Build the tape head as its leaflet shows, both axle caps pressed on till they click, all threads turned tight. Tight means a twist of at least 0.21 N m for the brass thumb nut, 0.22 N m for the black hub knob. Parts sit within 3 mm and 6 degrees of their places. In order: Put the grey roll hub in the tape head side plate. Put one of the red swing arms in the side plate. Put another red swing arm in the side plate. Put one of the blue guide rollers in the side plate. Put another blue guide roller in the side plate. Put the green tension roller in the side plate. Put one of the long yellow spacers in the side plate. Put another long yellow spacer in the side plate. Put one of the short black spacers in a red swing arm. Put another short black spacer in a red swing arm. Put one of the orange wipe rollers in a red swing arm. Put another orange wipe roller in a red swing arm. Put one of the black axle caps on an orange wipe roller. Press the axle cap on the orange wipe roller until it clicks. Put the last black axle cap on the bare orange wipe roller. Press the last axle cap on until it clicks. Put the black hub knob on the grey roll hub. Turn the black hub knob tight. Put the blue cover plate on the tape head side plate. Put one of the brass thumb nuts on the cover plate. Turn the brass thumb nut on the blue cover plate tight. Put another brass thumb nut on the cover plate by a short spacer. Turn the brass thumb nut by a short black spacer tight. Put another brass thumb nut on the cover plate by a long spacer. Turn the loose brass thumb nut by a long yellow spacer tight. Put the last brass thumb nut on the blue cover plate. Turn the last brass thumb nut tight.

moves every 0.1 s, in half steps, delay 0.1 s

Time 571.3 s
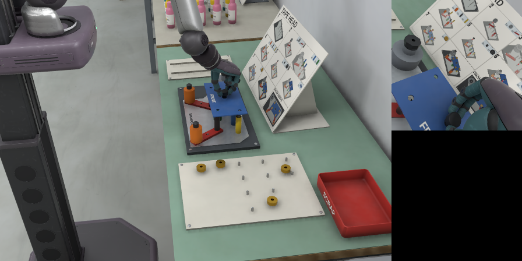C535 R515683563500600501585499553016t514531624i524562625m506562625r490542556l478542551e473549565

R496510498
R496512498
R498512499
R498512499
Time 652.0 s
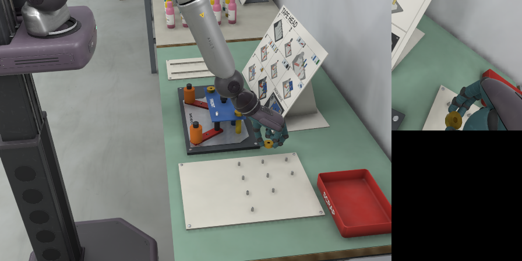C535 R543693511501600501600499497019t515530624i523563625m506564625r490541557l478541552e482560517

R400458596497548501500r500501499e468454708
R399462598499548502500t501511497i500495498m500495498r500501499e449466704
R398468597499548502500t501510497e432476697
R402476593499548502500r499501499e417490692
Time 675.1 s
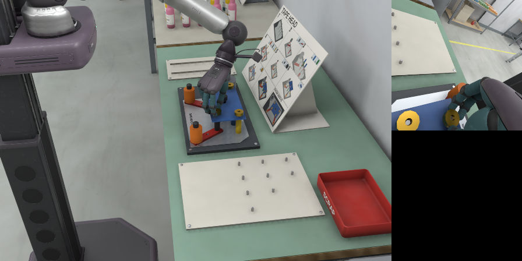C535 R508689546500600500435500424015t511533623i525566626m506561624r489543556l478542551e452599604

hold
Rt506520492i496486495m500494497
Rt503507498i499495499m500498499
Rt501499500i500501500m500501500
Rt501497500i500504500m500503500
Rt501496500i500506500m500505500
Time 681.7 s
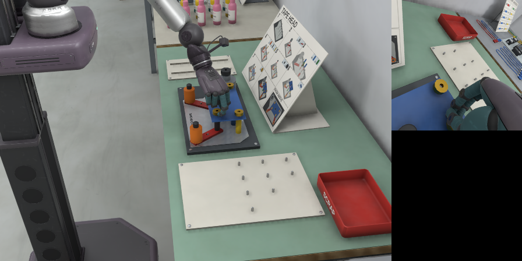C535 R510688546502600500554499416000t527551617i524556624m506564626r490542556l478542551e437584614

R484500496t493492503i499500499m499493496r500500502l500499501
R487498495500500504500t490473507i500513501m500509499r500498506l501498503
R487486495500492504500t489464507i500523501m500517499l501498507
R487474495499484502500t488463506r500499507
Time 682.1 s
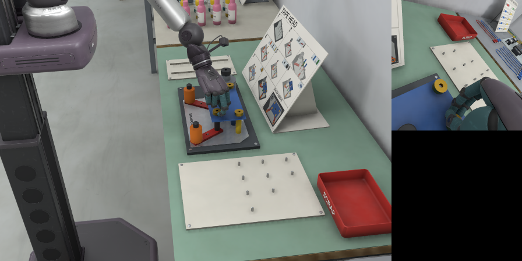C535 R510688546501600500554500416006t527545619i524563625m506568625r490541560l478540553e437584614

R488460493499472502500t487463502i500516500m500514500
R490444493500466500500t496484500m500506500r500499503l500500502
R482430488499460502500t499496500r500500502e602284353
R471420487500458500500t502504500l500500501e586290324
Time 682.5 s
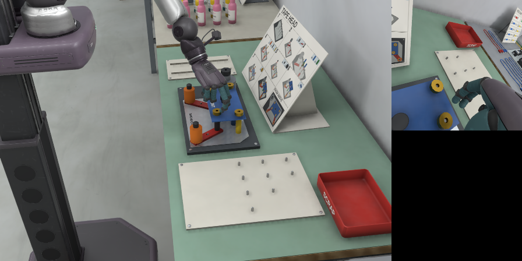C535 R507681545500600500566500425064t513505624i524583625m506584626r490540565l479539559e444568608

R462416486500456500500
R457418488501454498500
R450424487501454498500
R445428484503454499500
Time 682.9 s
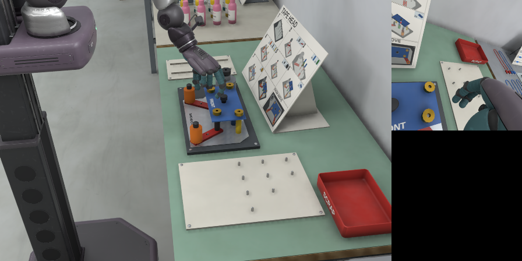C535 R501667543500600499583499445060t515509624i524584625m506584626r490540566l479539559e455536580

R442432480502456501500
R439434478502456501500
R441440479502456501500
R444446481502458501500
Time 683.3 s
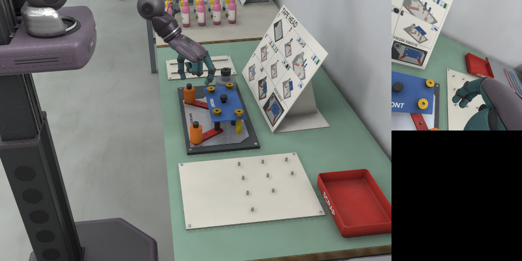C535 R492656540500600500595500468060t515509624i524584625m506584626r490540566l479539559e451521561

R454456484500462500500
R464466487500470500500
R475480491500480500500
hold
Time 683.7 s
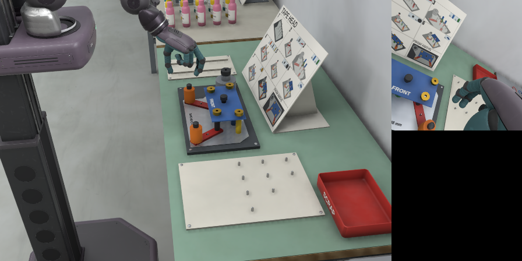C535 R485649538500600500599499489060t515509624i524584625m506584626r490540566l479539559e443512547

hold
hold
hold
hold
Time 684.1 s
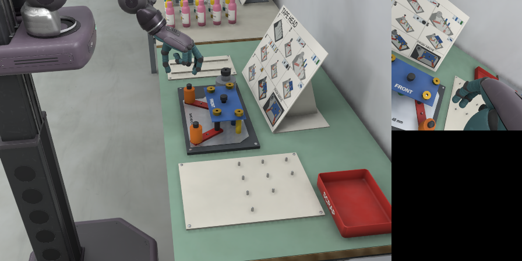C535 R484648538500600500600500492060t515509624i524584625m506584626r490540566l479539559e441511545

hold
hold
hold
hold
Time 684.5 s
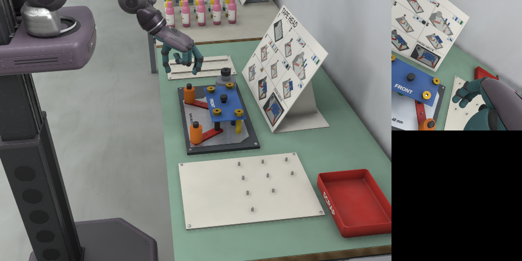C535 R484648538500600500600500492060t515509624i524584625m506584626r490540566l479539559e441511545

hold
hold
hold
hold
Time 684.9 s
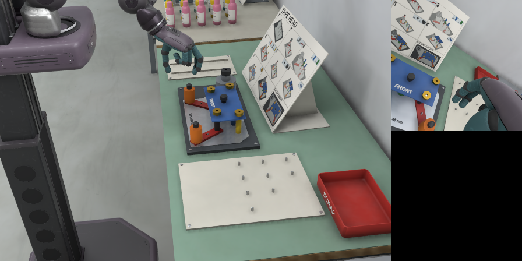C535 R484648538500600500600500492060t515509624i524584625m506584626r490540566l479539559e441511545

done
